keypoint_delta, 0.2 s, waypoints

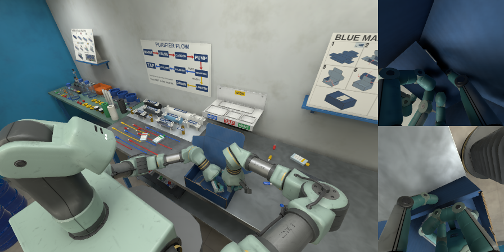R 144 718 460, 3 100 4, -100 3 5, 28, tips 0 -15 139, -17 -11 95, -26 17 149. L 130 761 484, 64 58 -50, -38 81 45, 13, tips 0 5 149, 17 -9 109, -16 -10 108. Base. Camera 784, -5 59 80, 100 8 0

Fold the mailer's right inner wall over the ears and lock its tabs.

R496502502485500501515499499t500512495i500500500m506495499 L498499501501495495497502499t500490495i500500500m500501500 B500500500
